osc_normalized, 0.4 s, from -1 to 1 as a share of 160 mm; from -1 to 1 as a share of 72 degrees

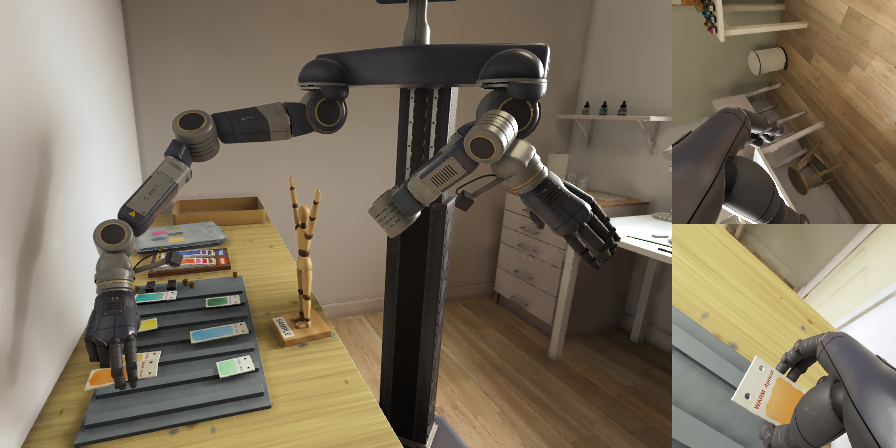R 595 -314 87, 2 2 -100, 68 73 3, 51, tips 15 13 124, 24 80 125, 6 79 125, -10 40 62, -22 39 56. L 200 342 316, -70 29 -65, -58 -76 29, 96, tips 15 12 123, 21 -106 124, 4 -106 125, -13 -107 122, -28 -104 102. Base. Camera 985 284 533, -86 -43 -27, -45 89 1

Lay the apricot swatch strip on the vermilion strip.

[0.000, 0.000, 0.000, 0.000, 0.000, 0.000, 0.25, 0.000, 0.000, 0.000, 0.000, 0.000, 0.000, 0.000, 0.000, 0.000, 0.000, 0.000, 0.000, 0.000, 0.000, 0.000, -0.002, -0.003, 0.001, 0.000, 0.000, 0.000, -1.00, 0.000, 0.000, 0.000, 0.000, 0.000, 0.000, 0.000, 0.000, 0.000, 0.000, 0.000, 0.000, 0.000, 0.000, 0.000, -0.068, -0.068, -0.001]
